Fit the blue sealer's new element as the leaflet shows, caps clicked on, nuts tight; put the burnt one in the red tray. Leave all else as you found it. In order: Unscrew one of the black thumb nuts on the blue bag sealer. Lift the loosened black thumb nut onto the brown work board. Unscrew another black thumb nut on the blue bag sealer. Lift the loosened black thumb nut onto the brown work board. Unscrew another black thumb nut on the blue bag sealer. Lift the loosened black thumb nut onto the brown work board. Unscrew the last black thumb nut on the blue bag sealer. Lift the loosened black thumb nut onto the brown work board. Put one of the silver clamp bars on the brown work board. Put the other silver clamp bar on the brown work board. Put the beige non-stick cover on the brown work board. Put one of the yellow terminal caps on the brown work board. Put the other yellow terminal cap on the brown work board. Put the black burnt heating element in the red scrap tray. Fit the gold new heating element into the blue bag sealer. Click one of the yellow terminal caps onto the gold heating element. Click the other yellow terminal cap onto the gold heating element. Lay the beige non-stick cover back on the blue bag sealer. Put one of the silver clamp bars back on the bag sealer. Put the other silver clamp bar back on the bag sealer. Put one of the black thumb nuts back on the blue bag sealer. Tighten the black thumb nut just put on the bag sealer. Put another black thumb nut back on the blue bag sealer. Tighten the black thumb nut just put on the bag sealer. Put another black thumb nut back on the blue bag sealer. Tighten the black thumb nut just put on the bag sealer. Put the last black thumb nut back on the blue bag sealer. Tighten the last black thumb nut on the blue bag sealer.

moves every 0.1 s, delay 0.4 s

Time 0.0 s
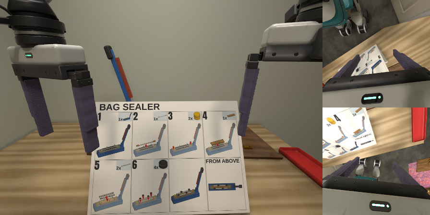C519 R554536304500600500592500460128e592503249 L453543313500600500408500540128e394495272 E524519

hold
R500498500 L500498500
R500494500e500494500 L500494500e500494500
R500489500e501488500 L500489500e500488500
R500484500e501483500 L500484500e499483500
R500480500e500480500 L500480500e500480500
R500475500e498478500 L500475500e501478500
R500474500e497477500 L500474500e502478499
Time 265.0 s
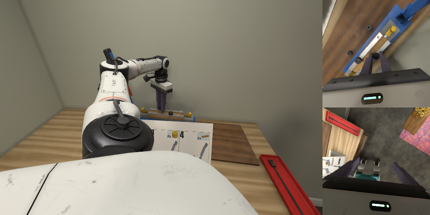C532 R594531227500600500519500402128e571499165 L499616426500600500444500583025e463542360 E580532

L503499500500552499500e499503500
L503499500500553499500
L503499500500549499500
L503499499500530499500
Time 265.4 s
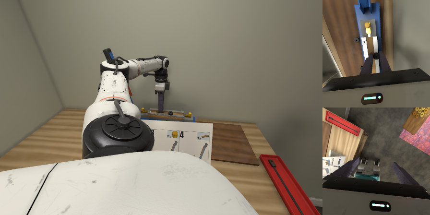C532 R594531227500600500519500402128e571499165 L499616426499600500521500598024e463541361 E580532

L503499499500510500500
hold
hold
L502499499500500499510
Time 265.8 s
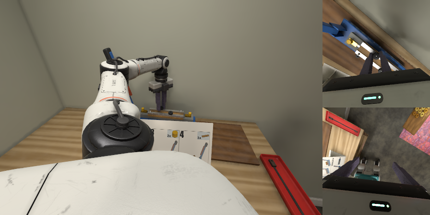C532 R594531227500600500519500402128e570498165 L499616426500600500583500555024e463542360 E580532

hold
hold
hold
L500500500500496500500
L500500500500476500500
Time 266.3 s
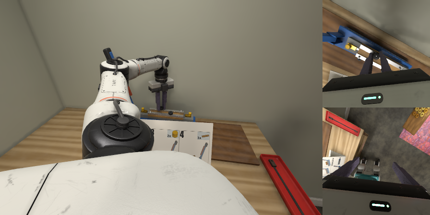C532 R594531227500600500519500402128e570498165 L499616426500600500588500547024e463542360 E580532

L500500500500454500500
L500500500500444500500
L500500500500443500500
L500500500500443500500
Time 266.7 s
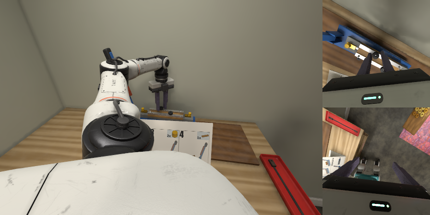C532 R594531227500600500519500402128e570498165 L500615426500600500587500549034e463542360 E580532

L500500500500443500500
L500500500500443499500
Re501500500 L500500500500444499500e499503500
L499500500500444500500
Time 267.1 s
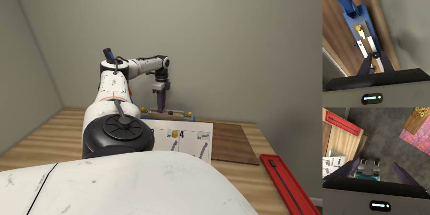C532 R594531227500600500519500402128e570498165 L500615426500600501527500596034e463541360 E580532

L500500500500443500500
L500501500500443500500
L500500500500447500479
L500500500500467500500
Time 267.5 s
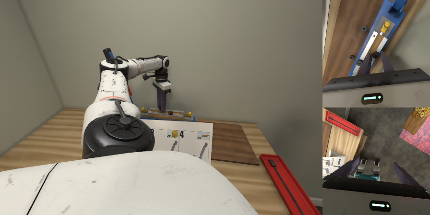C532 R594531227500600500519500402128e570499165 L500616426500600501444500583034e463542360 E580532

hold
hold
L502500500500500499500
hold
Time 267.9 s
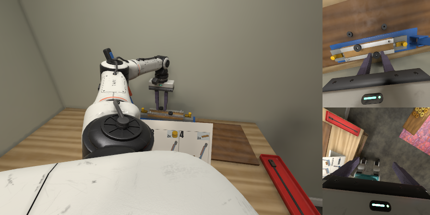C532 R594531227500600500519500402128e571499165 L500616426500600501401499513034e463542360 E580532

hold
hold
L501500500500521499500
L501500500499542499500
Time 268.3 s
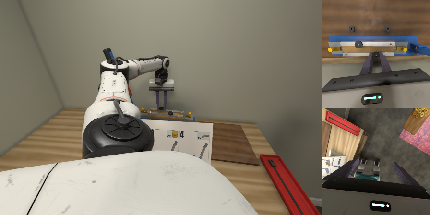C532 R594531227500600500519500402128e571499165 L500616426499600501400499503025e463541360 E580532

L501500500499549500500
L501500500500549500500
L501500500500549500500
L501500500500549500500
L501500500500549500500
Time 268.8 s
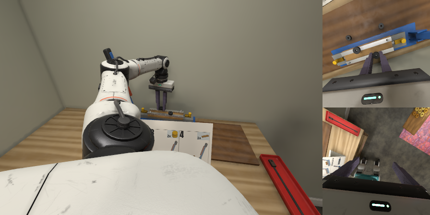C532 R594531227500600500519500402128e571499165 L500616426500600500409500542025e463541361 E580532

L500500500500548500500
L500499500500548500500e499503501
L500499501500549500500
L500499501500550500500
